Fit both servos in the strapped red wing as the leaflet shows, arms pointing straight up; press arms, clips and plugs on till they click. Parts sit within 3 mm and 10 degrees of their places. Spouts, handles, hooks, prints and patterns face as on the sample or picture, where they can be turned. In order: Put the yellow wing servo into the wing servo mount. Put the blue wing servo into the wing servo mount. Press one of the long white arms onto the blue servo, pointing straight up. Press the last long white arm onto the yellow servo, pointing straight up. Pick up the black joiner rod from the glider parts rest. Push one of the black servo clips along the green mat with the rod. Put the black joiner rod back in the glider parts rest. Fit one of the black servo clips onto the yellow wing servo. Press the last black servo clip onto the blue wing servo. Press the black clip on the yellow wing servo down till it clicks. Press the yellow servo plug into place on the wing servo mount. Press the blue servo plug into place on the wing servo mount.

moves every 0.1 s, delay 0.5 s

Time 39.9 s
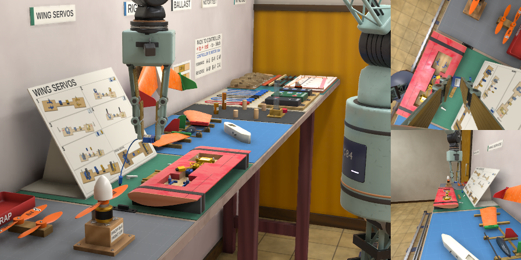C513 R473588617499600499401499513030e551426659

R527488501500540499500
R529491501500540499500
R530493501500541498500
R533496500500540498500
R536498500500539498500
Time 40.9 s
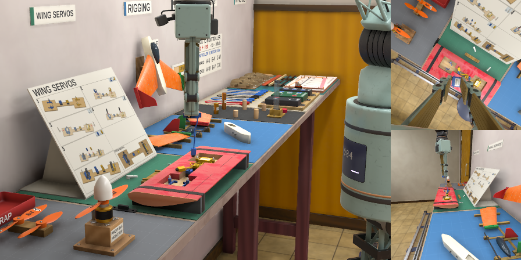C513 R500574617499600500503500600030e573410664

R478531486
R476531486
R476531486
R478530486
R480530488
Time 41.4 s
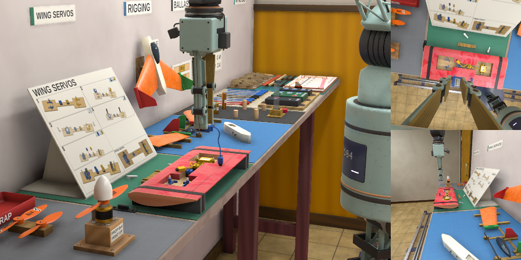C513 R505583614501600501536499593030e573411660

R485527491
R489523494
R495516497
R498510499
R500505500
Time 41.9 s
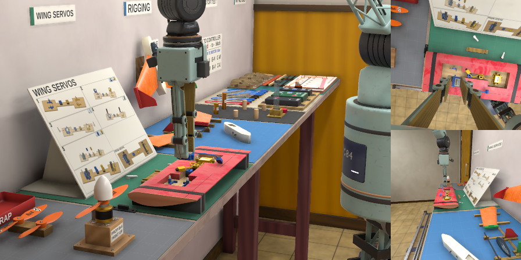C513 R493599607502600501536498593030e558425651

R500501500
hold
hold
R500502500
R500504500500501500500
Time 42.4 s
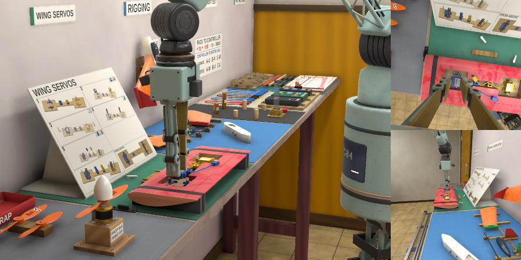C513 R489608605500600500536500593030e551432646

R500507499
R500509499499501500500
R500509500
R500508501
R500505500
hold
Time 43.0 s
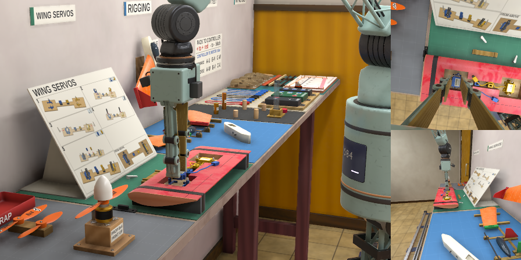C513 R489609605500600500536500593030e551433646

R500501500
hold
hold
R500500500500500500510
R500500500500500500508
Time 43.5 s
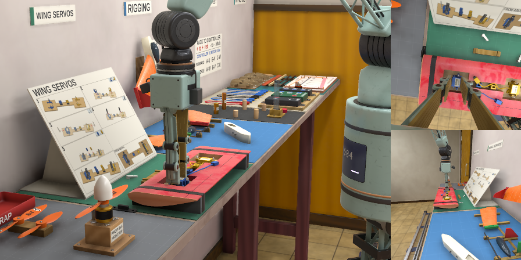C513 R489613605500600499537501593030e549435645

hold
hold
hold
hold
hold
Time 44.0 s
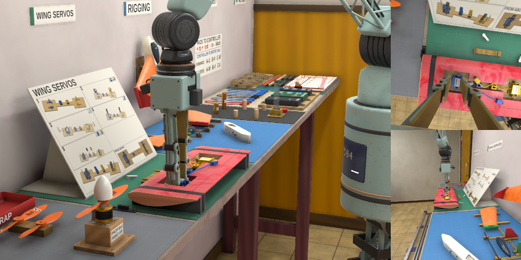C513 R489613605500600499537501593030e549435645

hold
hold
hold
hold
hold
